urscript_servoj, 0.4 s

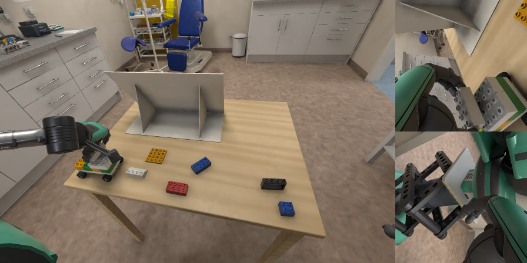R joints 52 61 -22 133 135 -107 -106, 270 -159 240, 5 47 -88, -99 11 0, 76, tips 15 1 124, 24 92 125, 6 92 125, -10 40 66, -21 39 60. L joints 50 110 -60 136 34 -64 53, 389 485 107, -10 54 -84, -99 -16 1, 58, tips 15 -10 124, 24 -82 125, 6 -82 125, -10 -43 56, -22 -41 51. Torso joints 180. Base. Head 20 32. Camera 174 31 489, 68 29 -68, 33 -94 -7
servoj([0.9059, 1.0725, -0.3812, 2.3149, 2.3636, -1.8678, -1.8536]) # right
rq_move(54) # right
set_thumb([0.015, 0.001, 0.124]) # right
set_index([0.024, 0.092, 0.125]) # right
set_middle([0.006, 0.092, 0.125]) # right
set_ring([-0.010, 0.040, 0.066]) # right
set_little([-0.021, 0.039, 0.060]) # right
servoj([0.8683, 1.9212, -1.0408, 2.3707, 0.5922, -1.1124, 0.9284]) # left
rq_move(102) # left
set_thumb([0.015, -0.010, 0.124]) # left
set_index([0.024, -0.082, 0.125]) # left
set_middle([0.006, -0.082, 0.125]) # left
set_ring([-0.010, -0.043, 0.056]) # left
set_little([-0.022, -0.041, 0.051]) # left
set_torso([0.180])
set_base([0.000, 0.000, 0.0000])
set_head([0.3494, 0.5504])

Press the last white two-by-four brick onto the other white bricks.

rq_move(53) # right
set_little([-0.021, 0.040, 0.059]) # right
servoj([0.8607, 1.9584, -1.0763, 2.3469, 0.5736, -1.0486, 0.9411]) # left
rq_move(141) # left
set_thumb([0.018, -0.040, 0.119]) # left
set_index([0.023, -0.067, 0.123]) # left
set_middle([0.006, -0.067, 0.121]) # left
set_little([-0.021, -0.041, 0.051]) # left
set_head([0.3467, 0.5520])
